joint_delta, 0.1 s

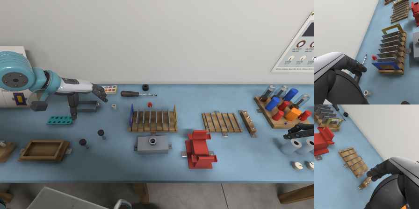R joints 60 93 -64 129 80 -46 10, 384 -335 194, 0 -1 -100, 87 50 0, 96, tips 15 -12 123, 21 106 124, 4 106 125. L joints 36 95 -42 130 80 -44 11, 380 336 193, 0 0 -100, -87 49 0, 96, tips 15 12 123, 21 -106 124, 4 -106 125. Torso joints 382. Base. Head 15 48. Camera 120 20 577, 65 17 -74, 26 -97 0

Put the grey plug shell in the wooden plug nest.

L499500499496499502501500t500499500i500502501m500502500 B500500500
